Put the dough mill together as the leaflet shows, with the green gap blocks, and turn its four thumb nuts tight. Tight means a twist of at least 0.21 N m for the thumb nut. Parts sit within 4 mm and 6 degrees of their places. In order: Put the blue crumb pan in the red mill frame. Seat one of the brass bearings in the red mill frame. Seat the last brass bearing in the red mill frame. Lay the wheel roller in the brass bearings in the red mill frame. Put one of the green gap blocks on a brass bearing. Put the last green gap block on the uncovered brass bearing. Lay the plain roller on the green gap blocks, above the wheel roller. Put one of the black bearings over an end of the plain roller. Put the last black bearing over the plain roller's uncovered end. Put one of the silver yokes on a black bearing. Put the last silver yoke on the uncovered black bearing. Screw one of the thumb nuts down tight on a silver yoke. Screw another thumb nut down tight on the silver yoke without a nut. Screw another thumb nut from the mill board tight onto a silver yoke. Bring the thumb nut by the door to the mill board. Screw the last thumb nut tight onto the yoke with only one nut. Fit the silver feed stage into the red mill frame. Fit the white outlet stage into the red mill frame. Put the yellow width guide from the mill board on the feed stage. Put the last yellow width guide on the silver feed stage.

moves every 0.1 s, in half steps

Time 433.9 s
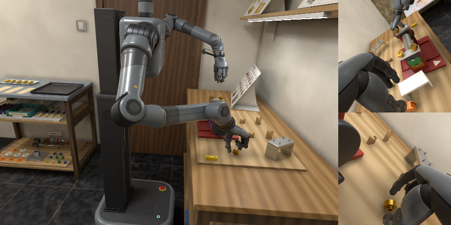C521 R578621460504600502598496521023t516519623i526573625m506544575r487540567e472565417 L578575583499600500481500598035t517479623i526428624m506428624r487460567e503495647

R500460500
R500464500
R500474500
hold
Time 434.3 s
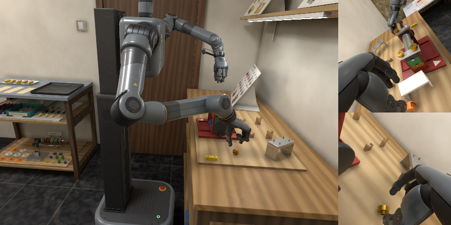C521 R578614460504600502598496521023t516519623i526573625m506544575r487540567e472563415 L578575583499600500481500598035t517479623i526428624m506428624r487460567e503495647

hold
R500500500
hold
R500500500502496500500
R500500500504488503500
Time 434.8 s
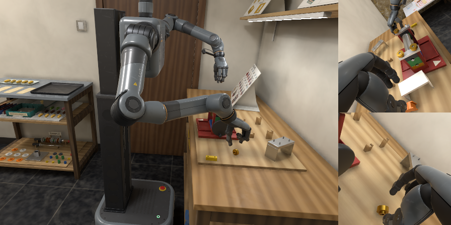C521 R578614460504600502597496522023t516519623i526573625m506544575r487540567e472562415 L578575583499600500481500598035t517479623i526428624m506428624r487460567e503495647

R502502498507476506500
R504504499511464508500
R507504497512456509500
R507502497514448511500
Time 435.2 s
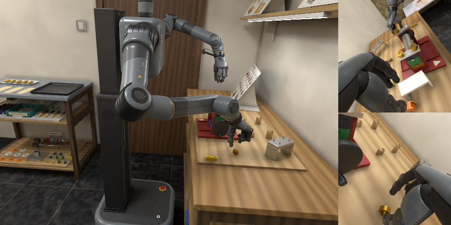C521 R578615461497600509589499545023t516519623i526573625m506544575r487540567e479553407 L578575583500600500481500598035t517479623i526428624m506428624r487460567e503495647

R507502495513446515500
R509502498511446517500e570478498
R508502502510444519500
R507502504510442519500
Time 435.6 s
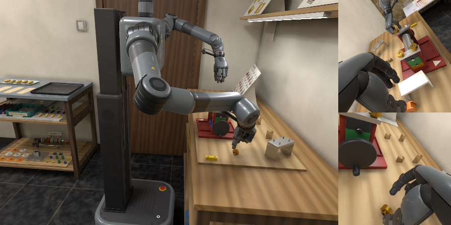C521 R579615460481597512565503576023t516519623i526573625m506544575r487540567e494547406 L578575583500600500481500598035t517479623i526428624m506428624r487460567e503495647

R507502504508444520500
R505502505504444519500
R507502504502444521500
R507504506500444520500
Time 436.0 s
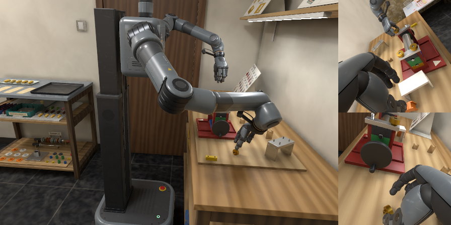C521 R580616460463593505528506596023t516519623i526573625m506544575r487540567e511549414 L578575583500600500481500598035t517479623i526428624m506428624r487460567e503495647

R505504505496446520500
R505506505494446519500
R505506505492448519500
R503506505490452516500
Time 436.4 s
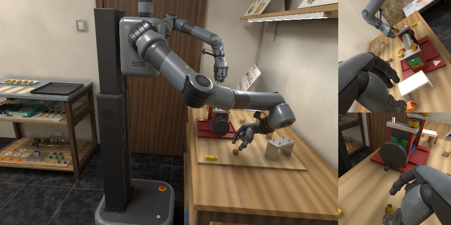C521 R581617460452587486488509599023t516519623i526574625m506544575r487540567e528548428 L578575583500600500481500598035t517479623i526428624m506428624r487460567e503495647

R503504505491460512500
R502502502494472509500
R500500502495484505500
hold
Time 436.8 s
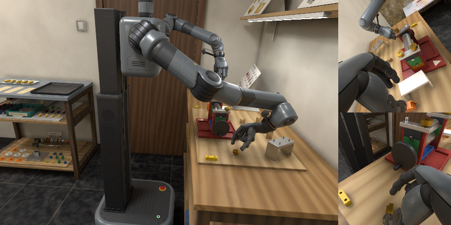C521 R581617460451582472466511593023t516519623i526574625m506544575r487540567e536547438 L578575583499600500481500598035t517479623i526428624m506428624r487460567e503495647

R500500500
R500500500500498500500
hold
R500500500500500500500
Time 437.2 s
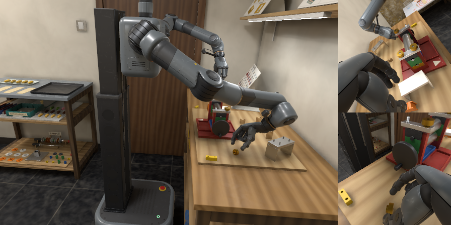C521 R581617460451582471465512593023t516519623i526574625m506544575r487540567e536547439 L578575583499600500481500598035t517479623i526428624m506428624r487460567e503495647

R500508500
R498520500
R498528500
R500532500
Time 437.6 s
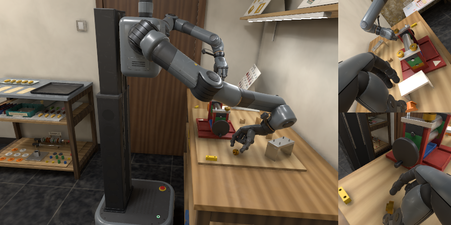C521 R581621460451582471465512593023t516519623i526574625m506544575r487540567e537548441 L578575583499600500481500598035t517479623i526428624m506428624r487460567e503495647

R502528500
R500518500
R500508500
hold
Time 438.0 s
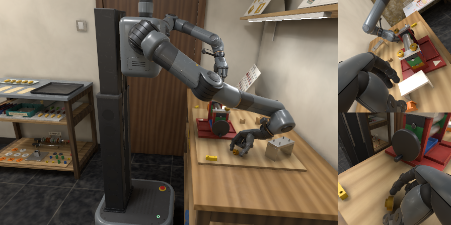C521 R581625460451582471465512593023t516519623i526574625m506544575r487540567e538548444 L578575583499600500481500598035t517479623i526428624m506428624r487460567e503495647

hold
R500500500t501502500i500498500
Rt501504500i500496500
Rt500504500
Rt500504500i500496500
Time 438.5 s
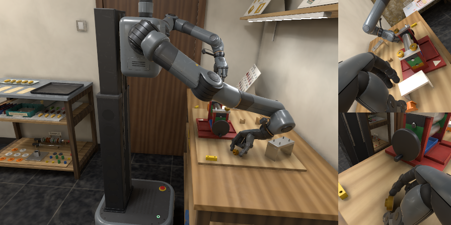C521 R581625460451582471465512593018t517522623i526570625m506544575r487540567e538548445 L578575583499600500481500598035t517479623i526428624m506428624r487460567e503495647

Ri500496500
Rt500503500
Rt500503500i500502500
Rt500503500
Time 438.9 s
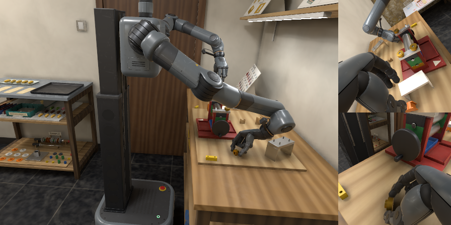C521 R581625460451582471465512593014t517525623i525568625m506544575r487540567e538548444 L578575583499600500481500598035t517479623i526428624m506428624r487460567e503495647

Rt500501500i500498500
Rt500505499i499492499m500500498r500500498
Rt501509498i499487497m500500497r500500497
Rt501511497i499488496
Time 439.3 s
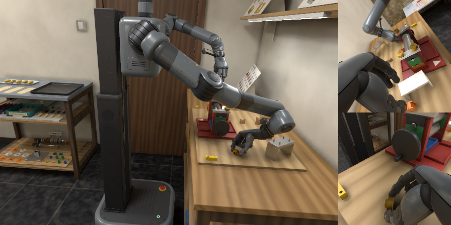C521 R581625460451582471465512593012t517527623i525566625m506544573r487540565e538548444 L578575583499600500481500598035t517479623i526428624m506428624r487460567e503495647

Rt501512497i499488497m500500497r500500497
Rt502512497m500500497r500500497
Rm500500497r500500497
Rm500500497r500500497
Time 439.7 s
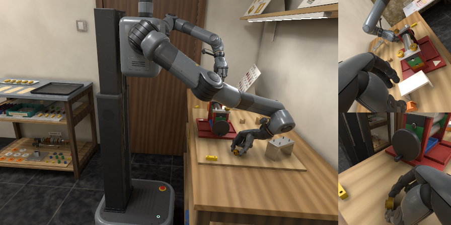C521 R581625460451582471465512593011t516528623i525565625m506544569r487540561e538548444 L578575583499600500481500598035t517479623i526428624m506428624r487460567e503495647

hold
Rm500500497r500501497
R500496500
R500490500m500500497r500501498
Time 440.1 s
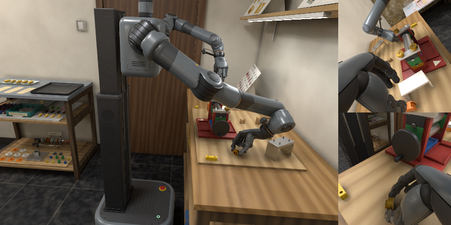C521 R581624460451582471465512593011t516528623i525565625m506544566r487541558e538548444 L578575583499600500481500598035t517479623i526428624m506428624r487460567e503495647

R500484498502500498500
R498478500503498495500
R496480499510498484500t503512497m500501499r500501499
R493486496518496473500e452500425
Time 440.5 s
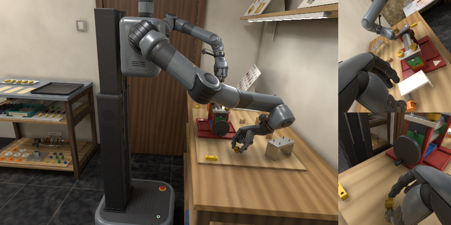C521 R581621460459587474465510593011t516528623i525565625m506545564r487542557e534548437 L578575583499600500481500598035t517479623i526428624m506428624r487460567e503495647

R491488494524496462500
R489488492528496455500
R489488492531496451500
R489488494533496452500
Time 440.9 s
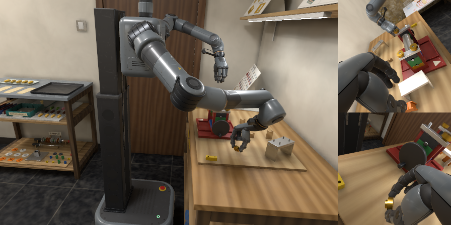C521 R580619460491599493463503593011t516528623i525565625m506545564r486542556e518549419 L578575582499600500481500598035t517479623i526428624m506428624r487460567e503495647

R489490494533498452500
R489492492533498452500
R489494492533500452500
R489494492533502452500
